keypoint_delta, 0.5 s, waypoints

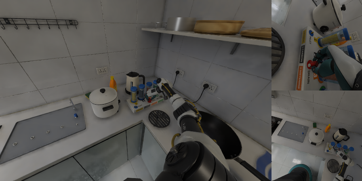R 145 583 680, -1 94 34, -100 0 -2, 14, tips 15 32 124, 24 62 125, 7 61 125, -10 40 61, -21 40 56. Base. Head -45 34. Camera 1465, 1 58 81, 100 -2 0

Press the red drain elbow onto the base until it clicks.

R500497500487499500515499501t502517494i498491497m499490495r500500496l500500497 B500500500 E500500
